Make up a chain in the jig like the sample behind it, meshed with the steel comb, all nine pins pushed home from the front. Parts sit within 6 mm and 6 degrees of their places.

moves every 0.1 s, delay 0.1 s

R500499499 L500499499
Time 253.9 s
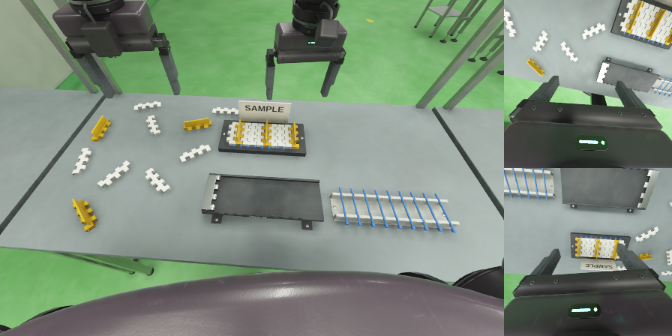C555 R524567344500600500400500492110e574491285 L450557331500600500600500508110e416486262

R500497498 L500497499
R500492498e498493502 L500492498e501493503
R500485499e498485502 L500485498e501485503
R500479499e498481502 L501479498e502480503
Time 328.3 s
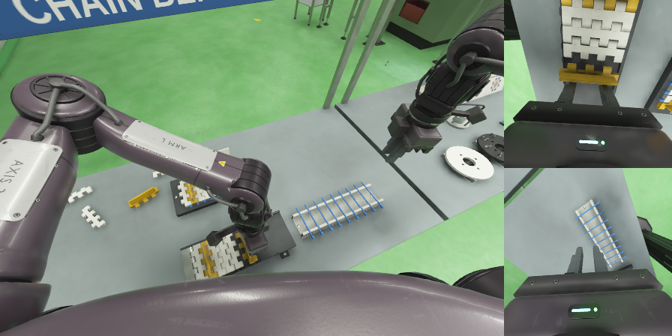C555 R591606331500600500491500400019e622526266 L499649287502600495462505592044e433548305

hold
hold
hold
hold
hold
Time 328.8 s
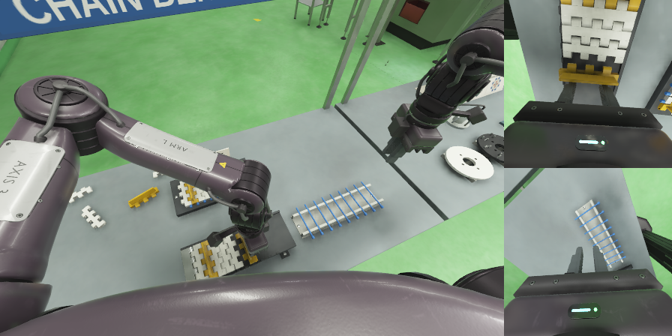C555 R591606331500600500491500400019e622526266 L499649287502600495462505592044e433549305

L498499499
L497499499
hold
hold
L499500499
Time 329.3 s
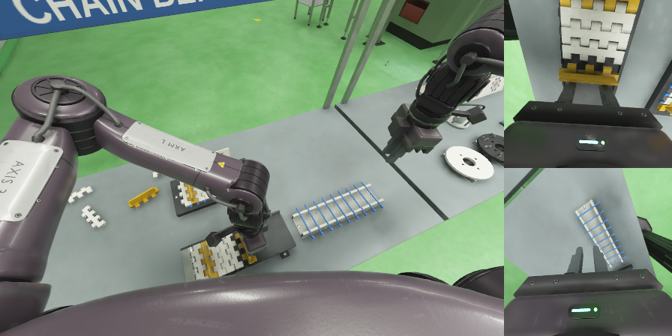C555 R591606331500600500491500400019e622526266 L498649287502600495462505592044e433548305

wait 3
L499501500
L499502501501501500500
L498503501
L498504500
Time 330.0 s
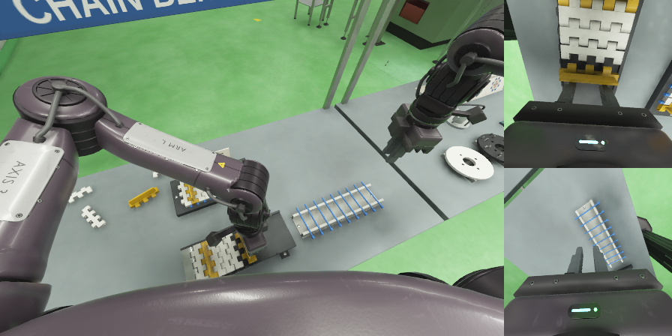C555 R591606331500600500491500400019e622526266 L498650287502600495463505593044e433549305

L498504500502500500500
L498504499504500501500
L497503499504500501500
L496501498
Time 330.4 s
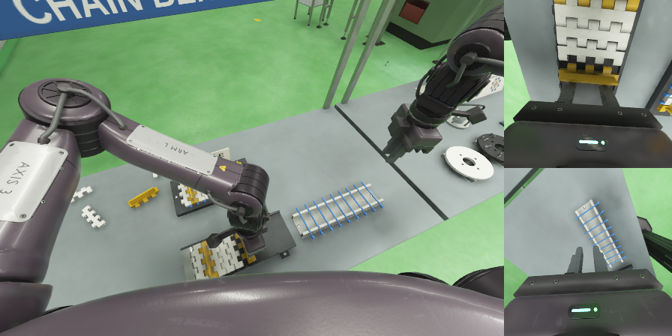C555 R591606331500600500491500400019e622526266 L498652287501600498463502593044e434550305

L494500497
L492500497
L493500497
L494499498
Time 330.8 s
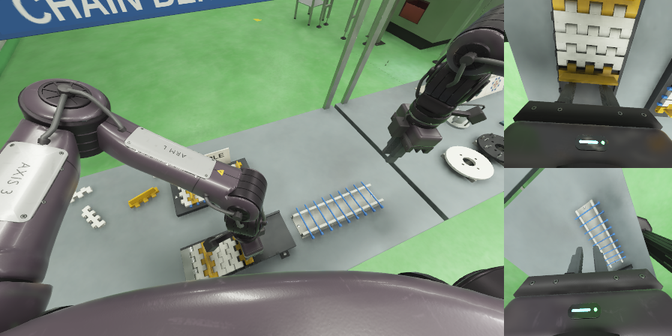C555 R591606331500600500491500400019e622526266 L496653286501600500463501593044e432550305

hold
hold
hold
L499500500501500501510
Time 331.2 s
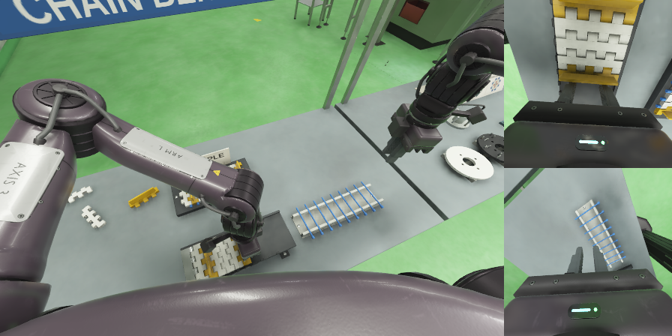C555 R591606331500600500491500400019e622526266 L495653286501600500463501593044e431550305

L499500500501501500506
hold
L499499500500500500500
hold
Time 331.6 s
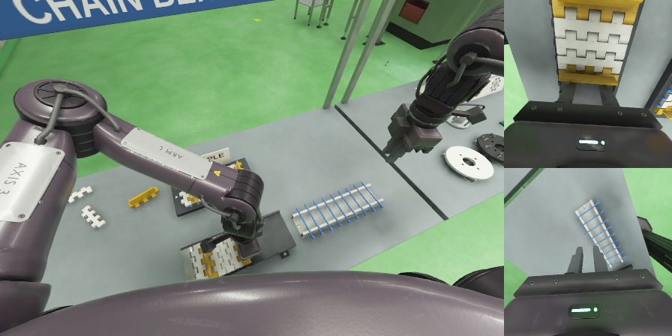C555 R591606332500600500491500400019e622526266 L495653286501600500463500593044e432550305

hold
hold
hold
L500497498
L500493498
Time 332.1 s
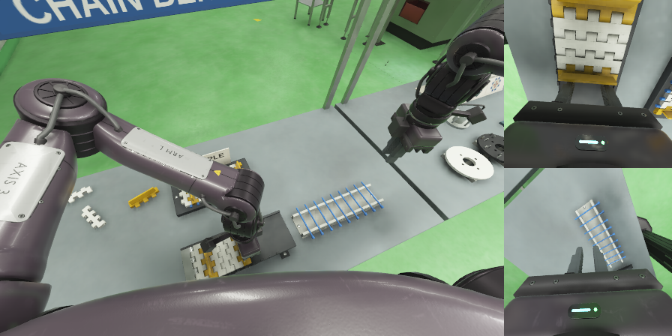C555 R591606331500600499491500400019e622526266 L495653286500600500463500593050e432550305

L500484499
L500472500
L494469502500499500500
L484475505500498500500
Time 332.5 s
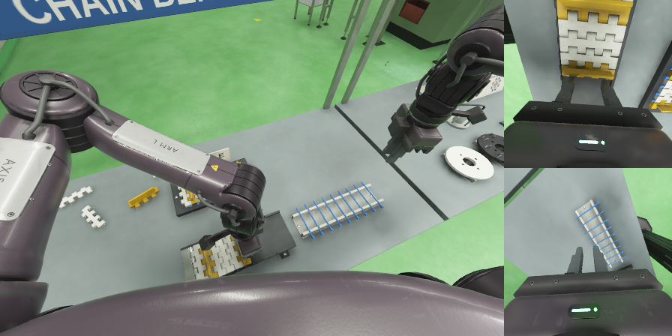C555 R591606331500600500491500400019e622526266 L495645286501600500463500593050e431545305

L471484509500497500500
L458493514500495500500
L449499517500493500500e450492479
L445500517500493500500
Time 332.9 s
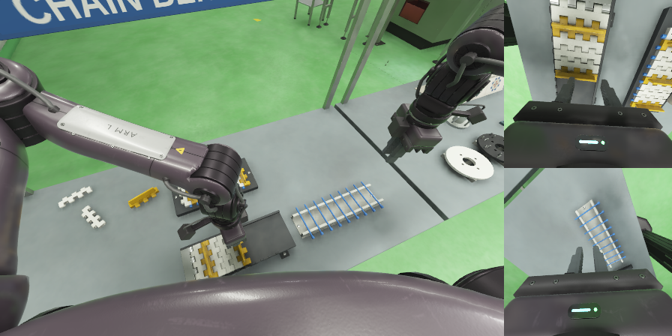C555 R591606331500600500491500400019e621526266 L483638291500600500458500591050e416540300

L445500516500493500500
L445499515500493500500
L445499514500493501500
L444500514500493501500
